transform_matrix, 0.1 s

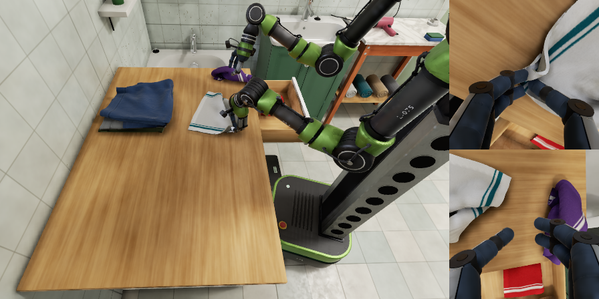R 588 -212 973, 38 -11 -92, 31 -92 24, 26, tips 0 -22 146, 12 21 146, -12 21 146. L 496 50 880, 0 0 -100, 74 -67 0, 0, tips 0 14 144, 12 -3 146, -12 -3 147. Base. Camera 380 705 1564, 15 -60 -78, -96 -28 3
right matrix: 0.871 0.312 0.380 0.588 0.376 -0.920 -0.107 -0.212 0.317 0.236 -0.919 0.973; gripper: 0.026; thumb: 0.000 -0.022 0.146; index: 0.012 0.021 0.146; middle: -0.012 0.021 0.146
left matrix: 0.674 0.739 -0.002 0.496 0.739 -0.674 0.003 0.050 0.000 -0.004 -1.000 0.880; gripper: 0.000; thumb: 0.000 0.014 0.144; index: 0.012 -0.003 0.146; middle: -0.012 -0.003 0.147
base: 0.000 0.000 0.000

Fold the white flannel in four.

right matrix: 0.871 0.312 0.380 0.589 0.376 -0.920 -0.107 -0.213 0.317 0.236 -0.919 0.973; thumb: 0.000 -0.023 0.146
left matrix: 0.691 0.723 -0.003 0.477 0.723 -0.691 0.000 0.075 -0.002 -0.002 -1.000 0.880; thumb: 0.000 -0.008 0.134; index: 0.012 0.014 0.137; middle: -0.012 0.015 0.137
